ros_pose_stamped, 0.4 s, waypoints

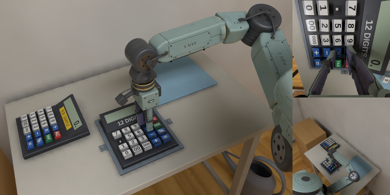R 548 256 871, -3 0 -100, 100 6 -3, 26. Base. Camera -9 459 1510, 70 -26 -67, -38 -92 -4
pose: {position: {x: 0.5483, y: 0.2560, z: 0.8709}, orientation: {x: -0.684, y: -0.729, z: 0.012, w: 0.011}}
gripper: {position: 0.0262}
base: {forward: 0.0000, left: 0.0000, turn_left: 0.000}

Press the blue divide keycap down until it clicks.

pose: {position: {x: 0.5476, y: 0.2563, z: 0.8686}, orientation: {x: -0.684, y: -0.729, z: 0.010, w: 0.008}}
gripper: {position: 0.0302}
base: {forward: 0.0000, left: 0.0002, turn_left: 0.001}
